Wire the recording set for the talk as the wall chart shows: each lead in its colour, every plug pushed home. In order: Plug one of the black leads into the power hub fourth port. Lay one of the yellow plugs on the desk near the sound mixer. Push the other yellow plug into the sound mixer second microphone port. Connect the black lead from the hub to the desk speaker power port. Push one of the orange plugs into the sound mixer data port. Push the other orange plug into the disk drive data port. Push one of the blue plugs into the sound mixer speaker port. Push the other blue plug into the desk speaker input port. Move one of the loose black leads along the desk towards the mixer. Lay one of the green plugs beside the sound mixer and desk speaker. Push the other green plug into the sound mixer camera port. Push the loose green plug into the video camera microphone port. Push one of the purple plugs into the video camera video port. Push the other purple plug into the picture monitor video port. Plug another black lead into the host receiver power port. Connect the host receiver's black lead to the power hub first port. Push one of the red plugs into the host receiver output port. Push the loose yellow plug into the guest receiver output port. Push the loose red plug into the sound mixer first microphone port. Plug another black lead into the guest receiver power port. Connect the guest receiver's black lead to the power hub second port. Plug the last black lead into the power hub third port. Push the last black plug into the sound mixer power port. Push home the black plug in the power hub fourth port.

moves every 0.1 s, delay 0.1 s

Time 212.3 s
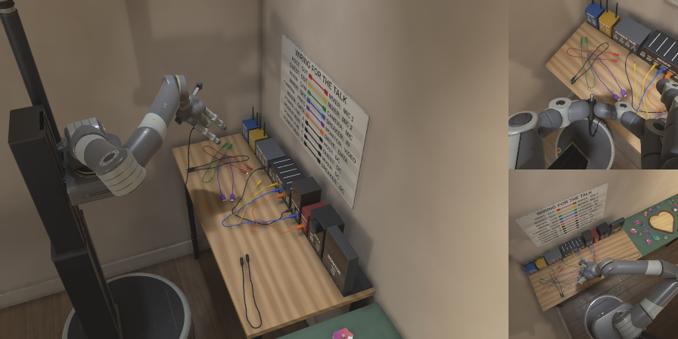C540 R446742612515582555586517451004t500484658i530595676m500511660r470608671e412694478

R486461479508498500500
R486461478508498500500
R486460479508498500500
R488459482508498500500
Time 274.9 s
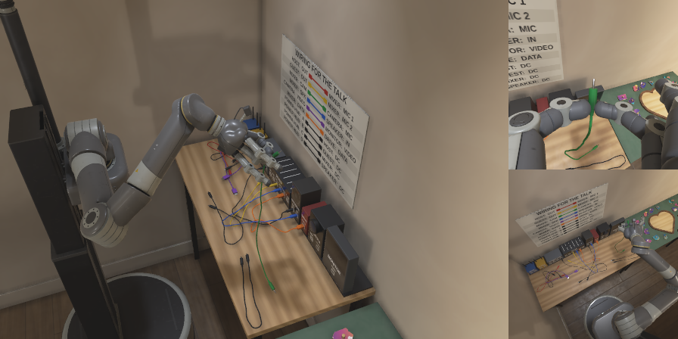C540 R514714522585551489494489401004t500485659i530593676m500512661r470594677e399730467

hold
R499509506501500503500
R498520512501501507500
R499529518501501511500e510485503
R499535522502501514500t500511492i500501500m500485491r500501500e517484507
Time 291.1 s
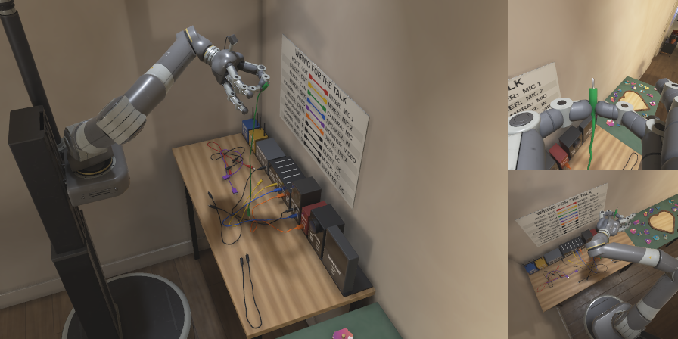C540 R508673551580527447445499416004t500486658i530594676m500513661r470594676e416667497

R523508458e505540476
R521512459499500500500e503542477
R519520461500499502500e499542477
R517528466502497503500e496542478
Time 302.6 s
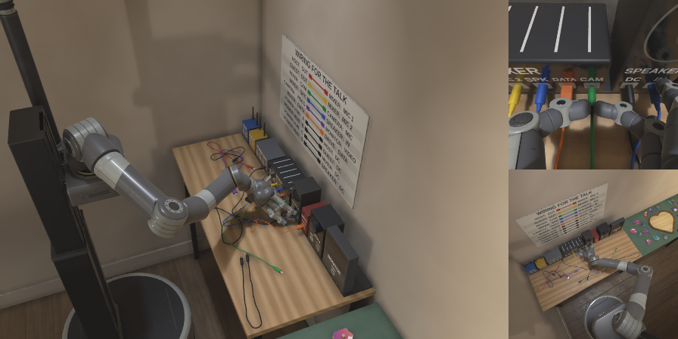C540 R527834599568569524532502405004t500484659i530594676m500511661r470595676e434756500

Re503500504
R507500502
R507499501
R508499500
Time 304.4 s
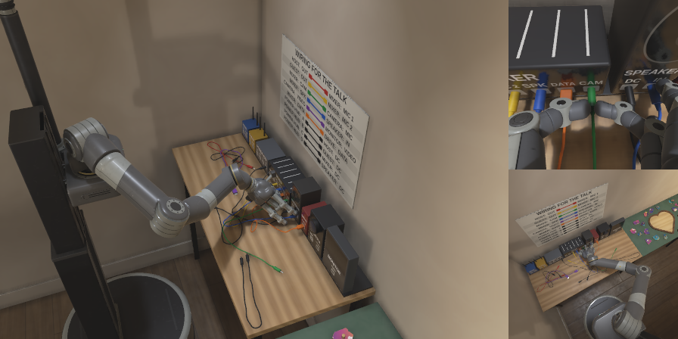C540 R528834599570569521527502404004t500485659i530595676m500511662r470595676e434758502

Rt500492500i500522487m500509498
Rt500490501i500521486m500512499r500517488
R499500500t500489502i500517488m500512501r500513489
Rt500491501i500510492m500505501r500510492
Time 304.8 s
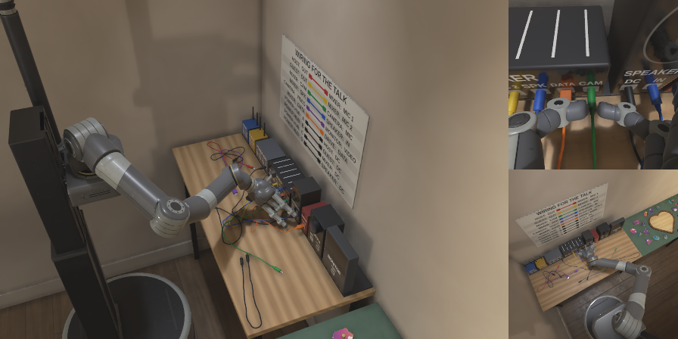C540 R528834599570569521527502404018t500479658i530618663m500520660r470617663e434758501

Rm500501500
Rt500495500
hold
Rt500498501
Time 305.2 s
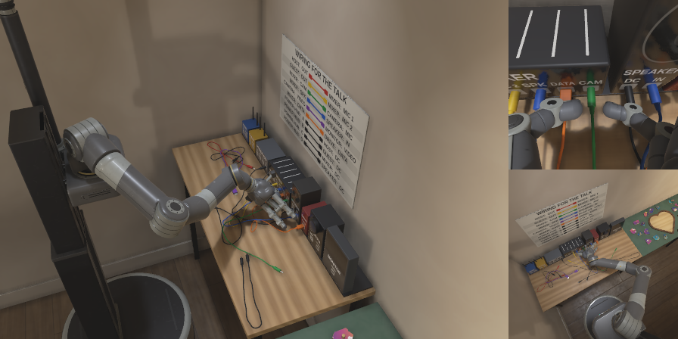C540 R528834599570569522527502404026t500473657i530625657m500523660r470625657e434758501

hold
Rt500500501
R500499500500501501500t500500501
R496493499499501502500
R492487496498502504500t500501501
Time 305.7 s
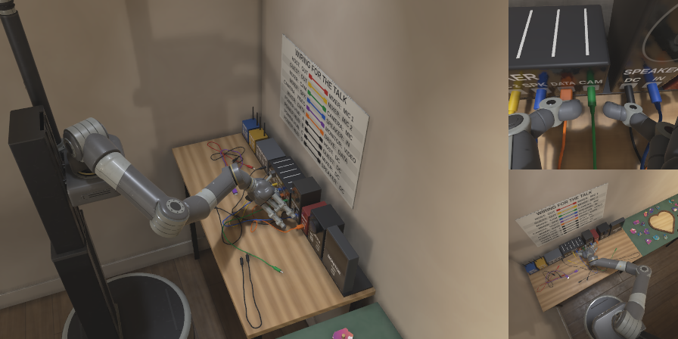C540 R527834599569569521527503404026t500473658i530625657m500523660r470625657e434758501

R489485486497508507500t500502500e503486496
R487485475496513510500t500505500m500496500e503485496
R486488463495518512500t500505500m500495500e503483495
R486490452495522512500t500505500m500495500e501482493
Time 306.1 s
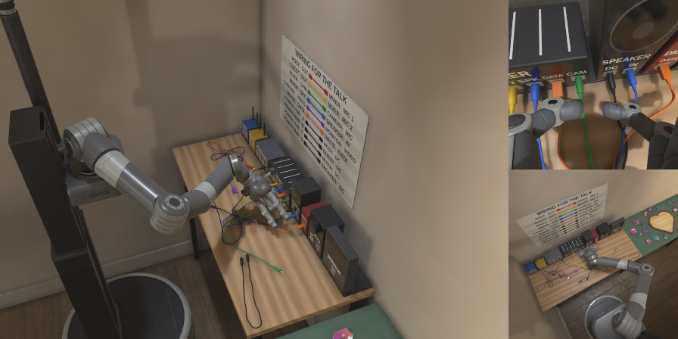C540 R522828591563578509512501401022t500476658i530625657m500521660r470625657e435752499

R487493446496524510500t500504500e497485490
R489496443496524507500t500499500m500499500e495487489
R489500442495524503500t500503498i500498501m500493497r500498502e493491489
R491502442495524500500t500502500i500499500m500499500r500499500e492494489
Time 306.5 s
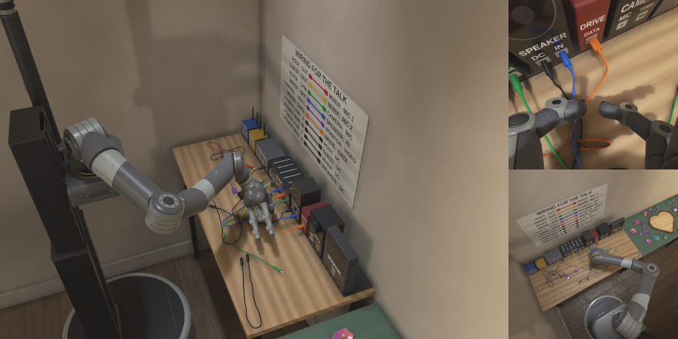C540 R516825566551584484477496403015t500479658i530625657m500517660r470625657e433746494

R492505442494524497500t500504498i500499501m500495497r500499501e492498491
R493508442491523494500t500501500i500502498m500503501r500502498e494503495
R495511447489521492500i500501499r500504496e497506499
R498513453489518491500m500503502r500503497e499509502
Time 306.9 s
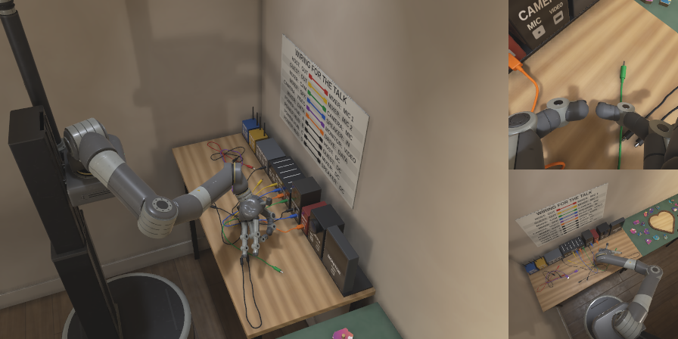C540 R513828541547578460445490417010t500482657i530624658m500514659r470623659e429745489

R501515464491512493500r500503497e500510504
R502515477493506495500i500503497
R501509488i500503497
R500503496498501499500i500503497
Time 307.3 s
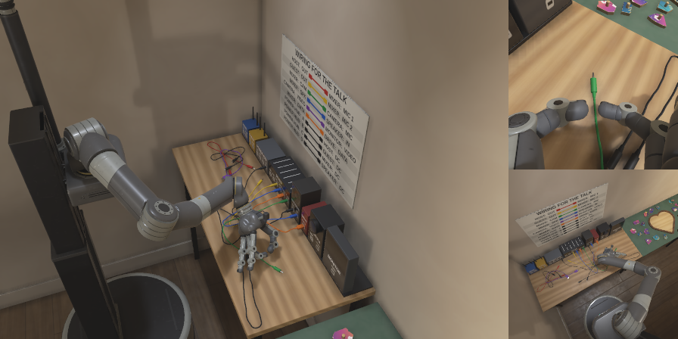C540 R513834527547568444432487427012t500482657i530619662m500516660r470622659e428749490

Ri500503497
Ri500506495
R501501499500501500500
R507506492500503500500i500507493
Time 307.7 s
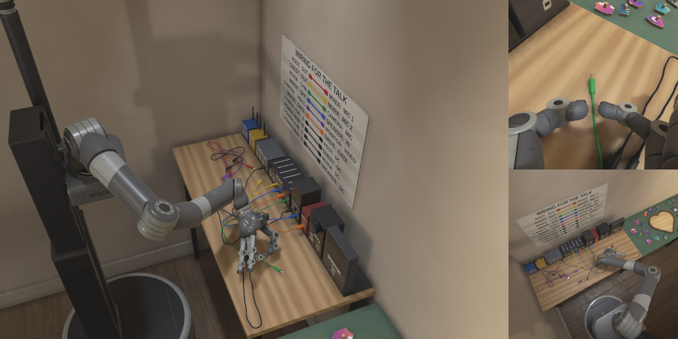C540 R513834526547568443432487428012t500482657i530620661m500516660r470622659e429749491

R514511486500505500500i500503497
R514514486500506500500i500502498
R510515489500504500500e502509506
R505513494500502500500i500504496e500510504
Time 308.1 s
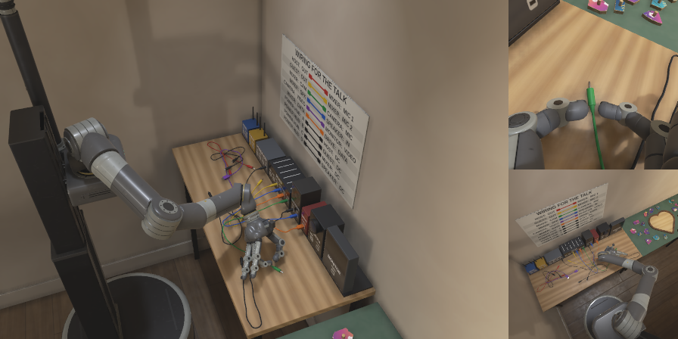C540 R518839521542568440427487433012t500481657i530622660m500516660r470622659e431751493

R501510498
R500507500
R500504500i500503497r500504496
R499503500501500499500
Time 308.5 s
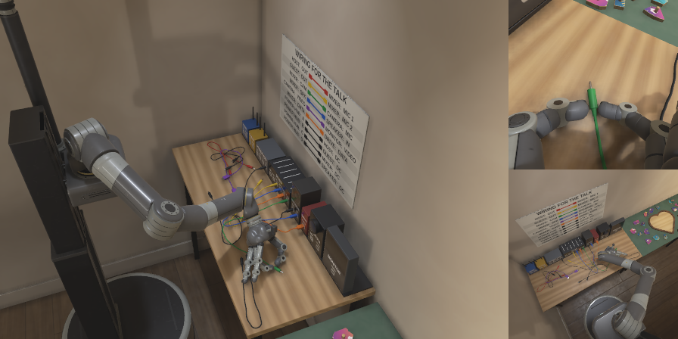C540 R519843520541568439426486434012t500482657i530622660m500516660r470623658e431754495

Rr500504496
Rt500499501i500503497
Rt500503501m500496500r500502498
R499502500t500504501m500495500r500501499
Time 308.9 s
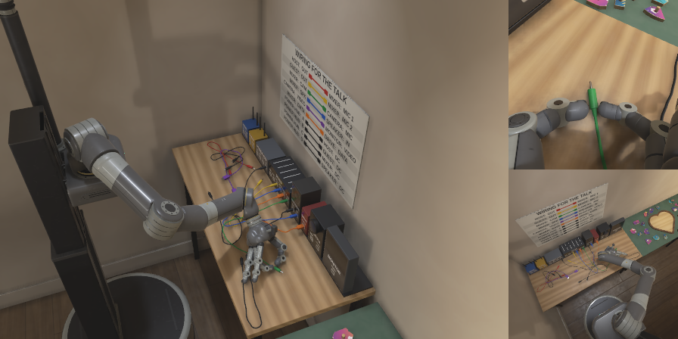C540 R519843520541568439426486434012t500482657i530621661m500516660r470624657e431754495

Ri500504496m500495500
Rt500504500m500495500
Rt500502499i500504496m500495498r500500499
Rt500508495i500501499m500485491r500497502
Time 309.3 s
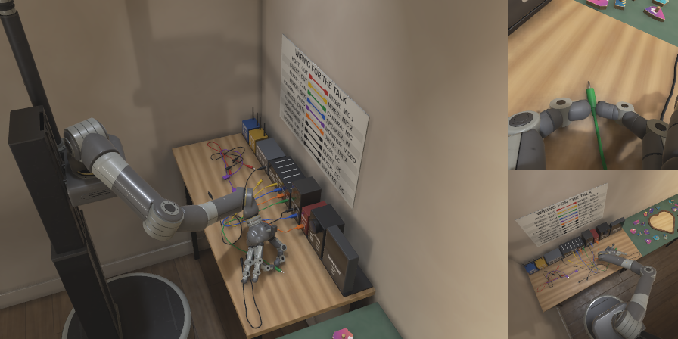C540 R519843520542568439426486434005t500485658i530620661m500513661r470624657e431754495

Rt500515490i500498502m500476483r500494505
Rt500517489i500495504m500473481r500491508
Ri500494505r500489509
Rt500518488i500493505m500473481r500488509
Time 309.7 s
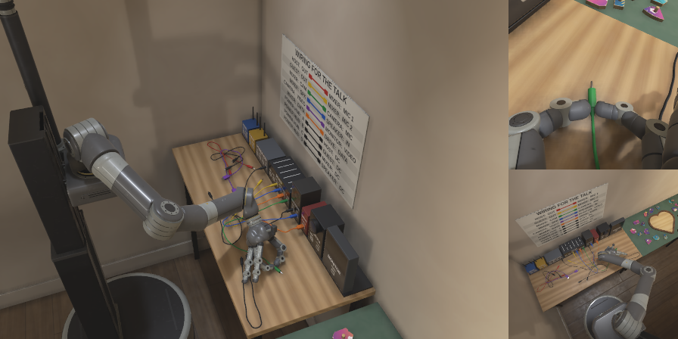C540 R519843520541568439426485434004t500484659i530616665m500512660r470622660e431754495

Rr500490508
Ri500497502r500491507
hold
Ri500501499r500489509
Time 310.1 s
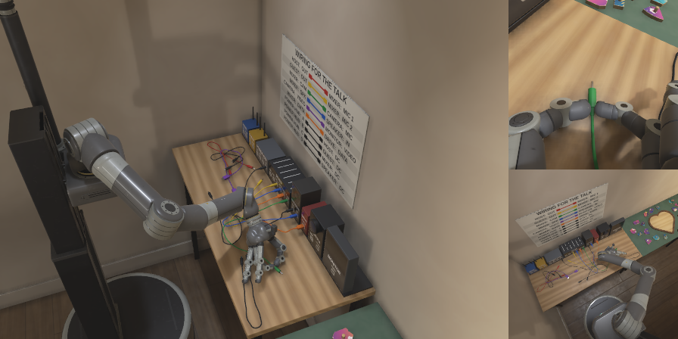C540 R519843520541568439426485434004t500484659i530606671m500512660r470620661e431754495

Rm500473481r500488509
hold
hold
R502491501
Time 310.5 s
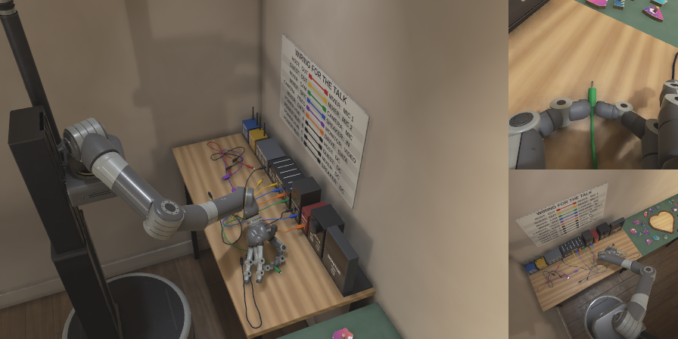C540 R519843520541568439426485434004t500485659i530603673m500512660r470617664e431754495

R503479504501498498500
R506473508501490499500r500493505e495484488
R508474513500482500500t500516490i500504497m500477485r500494504
R509479515499477500500t500512492i500503498m500482489
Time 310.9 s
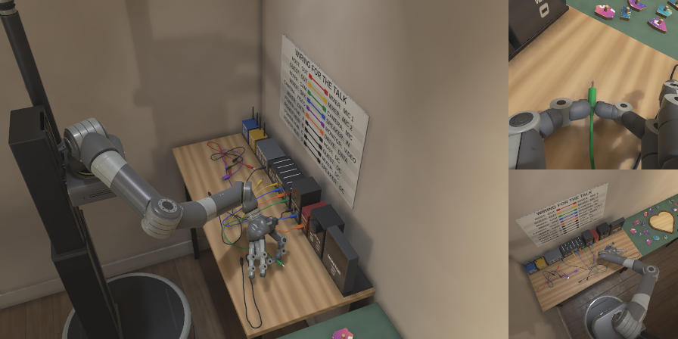C540 R521834523547568444433486427004t500484659i530603674m500511660r470608670e431749493

R510486515499475500500t500514491i500504497m500480488r500500499
R510492514499475501500t500516490i500506496m500477486r500501499e489480484
R510494512499476501500t500517488m500475483r500499500e489483486
R510497512499477500500t500519487m500473481r500495503
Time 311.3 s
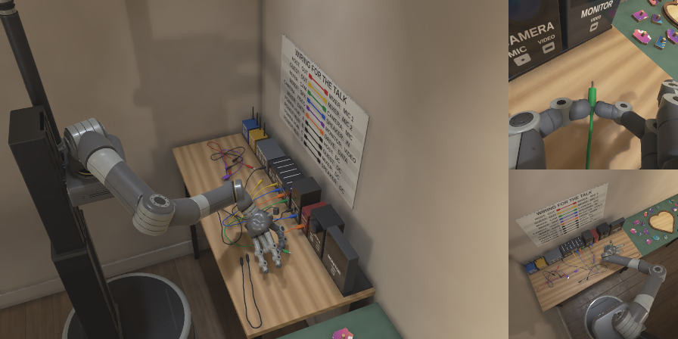C540 R526828530564568463464483408004t500484660i530601674m500511661r470605672e428739486

R510499512500478500500
R511500511500479500500r500496502
R512501510499479500500
R512503511499480500500e498488497
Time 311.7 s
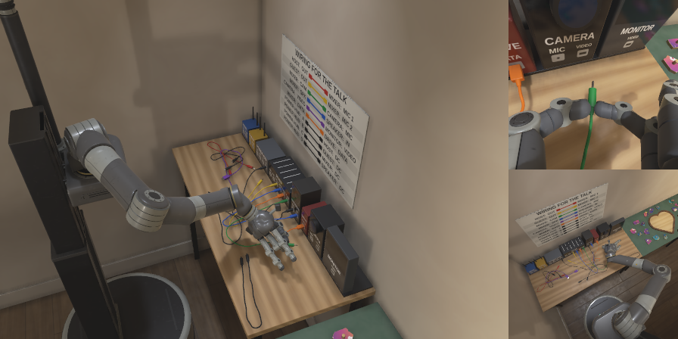C540 R531828535572567484496481402004t500484660i530603674m500511661r470600675e425731483

R513504512500481500500r500498500e498493498
R514507510500482500500
R515508510499485500500r500497501
R515511510500490500500
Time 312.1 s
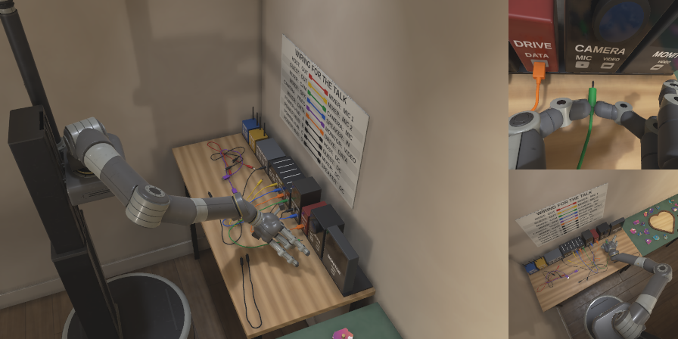C540 R537830541574567503523480405004t500484660i530603674m500511661r470597675e426727483

R515511509
R509508504500499500500
hold
R500500500t500517488m500475483r500498501
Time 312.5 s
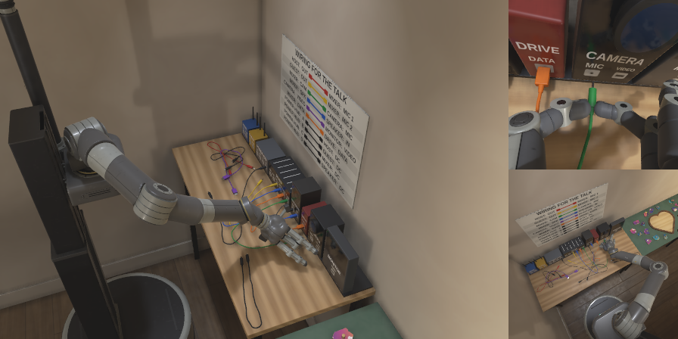C540 R542834544574567508529479407004t500484660i530603674m500511661r470596676e430729487

Rt500514490i500504498m500480487r500496502
Rt500511493i500503498m500485491r500494502
R500500500500499500500t500510493i500503498m500486492r500497501
R504501500500496500500i500502498r500501500
